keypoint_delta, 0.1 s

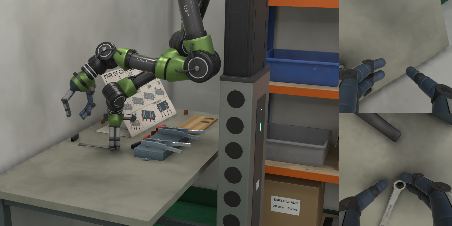R -220 732 2055, -3 100 -4, 4 -4 -100, 25, tips 0 -22 144, 12 15 144, -12 27 146. L -329 528 1817, -25 97 5, -86 -20 -47, 34, tips 0 26 146, 12 -25 147, -12 -25 147. Base. Camera 1549, 0 28 96, 100 0 0

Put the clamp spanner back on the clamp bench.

R500501500500500510501499492t500494501i500508502m500498500 L500500500496499498504501503t500500500i500500500m500499500 B500500500
